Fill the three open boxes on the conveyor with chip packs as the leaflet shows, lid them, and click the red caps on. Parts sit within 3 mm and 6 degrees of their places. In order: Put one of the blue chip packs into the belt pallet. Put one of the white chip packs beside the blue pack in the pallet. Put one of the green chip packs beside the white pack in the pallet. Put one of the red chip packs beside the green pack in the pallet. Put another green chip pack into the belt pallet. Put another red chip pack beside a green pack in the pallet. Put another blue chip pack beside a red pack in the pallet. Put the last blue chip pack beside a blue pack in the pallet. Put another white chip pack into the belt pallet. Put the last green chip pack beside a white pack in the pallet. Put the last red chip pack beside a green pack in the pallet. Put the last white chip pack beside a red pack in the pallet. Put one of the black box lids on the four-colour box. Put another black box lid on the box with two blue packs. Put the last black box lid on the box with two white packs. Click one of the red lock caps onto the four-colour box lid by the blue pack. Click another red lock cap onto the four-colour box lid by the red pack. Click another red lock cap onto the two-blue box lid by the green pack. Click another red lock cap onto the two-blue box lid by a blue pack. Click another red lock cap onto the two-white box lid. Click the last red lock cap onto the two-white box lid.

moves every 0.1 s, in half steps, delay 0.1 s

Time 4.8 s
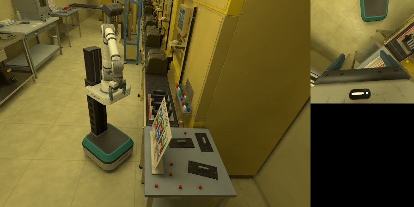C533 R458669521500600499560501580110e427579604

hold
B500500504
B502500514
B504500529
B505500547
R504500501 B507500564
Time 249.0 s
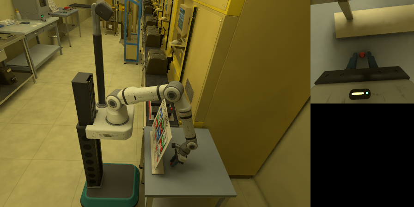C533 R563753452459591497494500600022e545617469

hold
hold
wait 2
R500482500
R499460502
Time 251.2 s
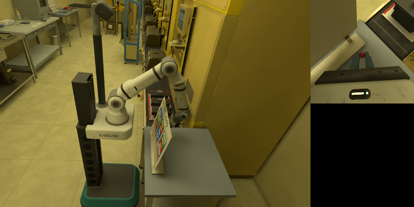C533 R552729525458586529558501582017e536595506

R476492611504510501500
R476494611504508501500
R474494610504506501500
R477494609504504501500
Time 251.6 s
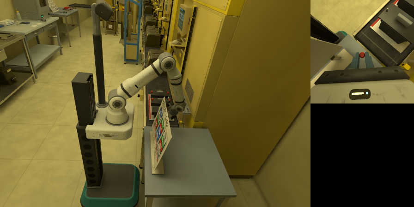C533 R547728548458585533563501578017e533594519

R475492608504504501500
R474492610503504503500
R474494610502506501500
R474494610502506501500
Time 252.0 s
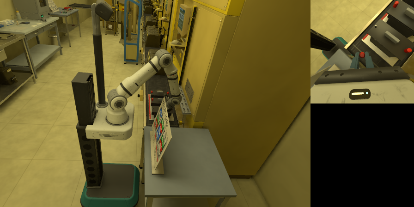C533 R541726571458584535565501576017e528594533

R470490606499506497500
R465486602496508494500
R459482596492510488500
R454482585488510487500
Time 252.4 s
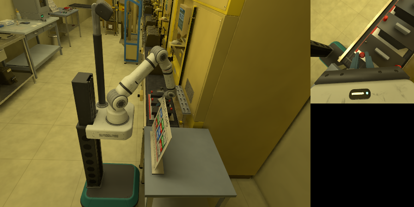C533 R534724592463587534569500573017e519592544

R458494565488508487500
R470514544491508490500
R484540524496504494500
R495558509499502497500
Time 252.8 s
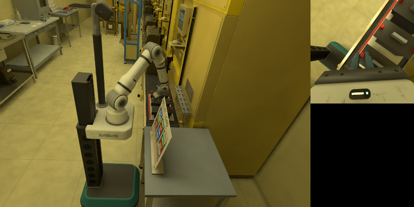C533 R527726602472591530572500569017e512591552

R499558502
R500544500
R500522500
R500508500
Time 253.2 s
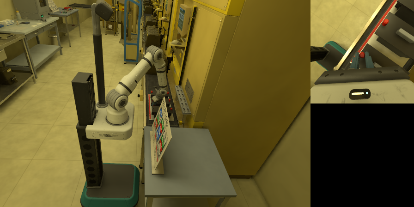C533 R527735602472591530573500569017e516598556

hold
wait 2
R499502497
R500508496
R500512496
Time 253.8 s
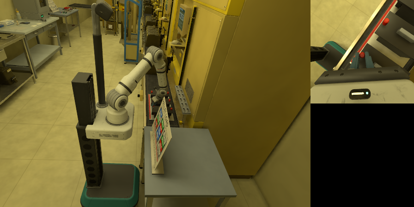C533 R527736602472591530573500569017e516598556

R501512498
R501510498
R501510498
R501512498
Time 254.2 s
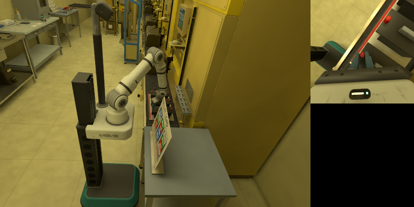C533 R527738601472591530573500569017e517600557

R501512498
R500512500
R500510500
R500510500
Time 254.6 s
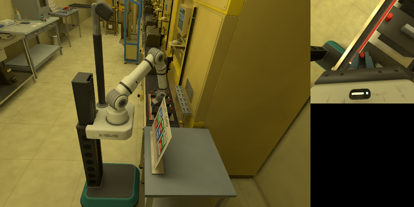C533 R527741601472591530573500569017e518602558

R500512500
R500512500
R500512500
R502514501
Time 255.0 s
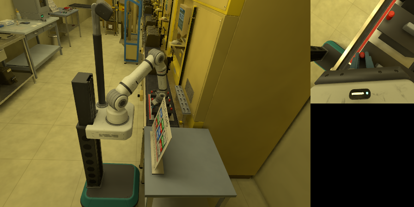C533 R527743601472591530572500569017e519603559

R502518501
R502500501
hold
hold
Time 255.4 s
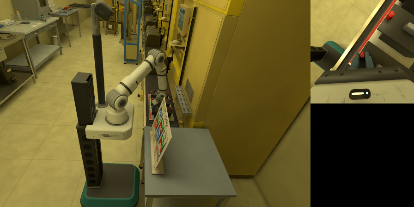C533 R527743601471591530572500569017e519603559

hold
hold
hold
R502500501501500498521
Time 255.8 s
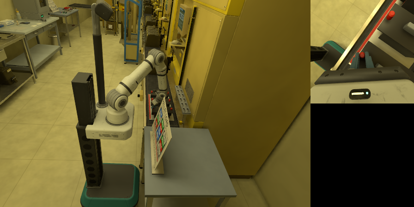C533 R527743601471591530572500569017e519603559

hold
hold
hold
hold
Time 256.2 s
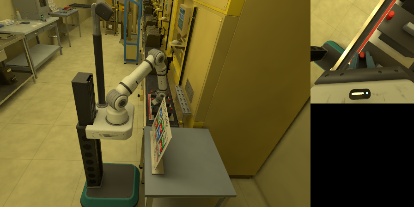C533 R527743601472591530572500569030e519603559

R498500499
hold
hold
R500484500
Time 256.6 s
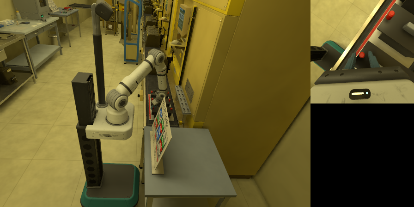C533 R527743601472591530572499569038e519603559

R498462499500500500503
R495436496
R491418490500500500511
R481412478
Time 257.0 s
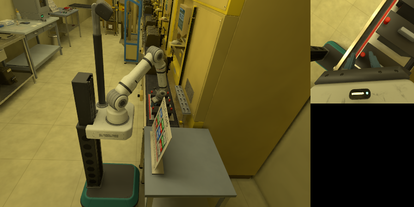C533 R526732600472591530573499569049e514594554

R469414464500500500514
R457422451
R451430444499500502517
R451438443
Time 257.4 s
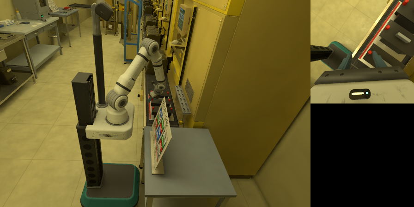C533 R518715591472591531573499569072e503580542

R454444448499500502508
R464458460
R478474474
R490488487
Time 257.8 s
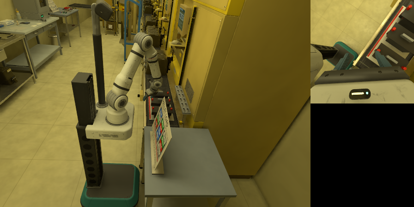C533 R511706583472591531573499568080e494572533

hold
hold
hold
hold
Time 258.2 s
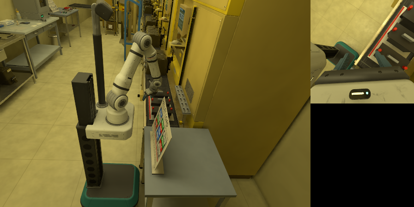C533 R511706582472591530573500569080e494571533

hold
hold
hold
hold
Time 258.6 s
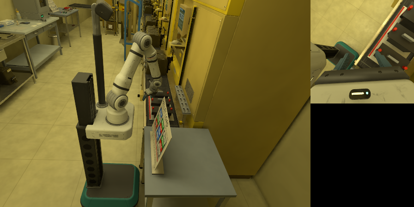C533 R511706582472591530573500569080e494571533

hold
hold
hold
hold
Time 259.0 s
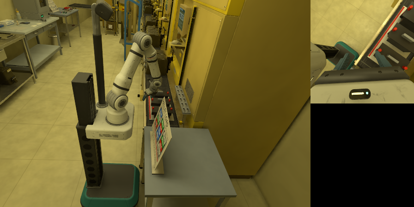C533 R511706582472591530573500569080e494571533

done
